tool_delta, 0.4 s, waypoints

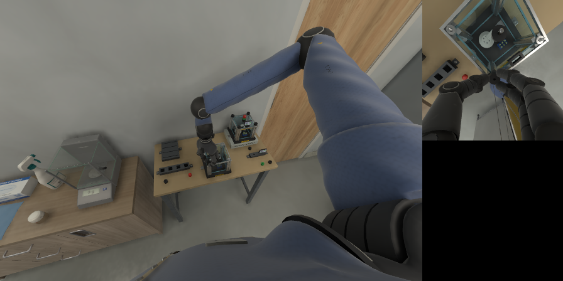R -18 694 459, 5 100 -3, 87 -6 -49, 12, tips 0 -17 176, 15 16 178, -15 17 178. Base. Head -14 48. Camera 858, 0 75 67, 100 0 0

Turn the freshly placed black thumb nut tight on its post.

R502501500500495597488t500519492i500485494m500485494 B500500500 E500500
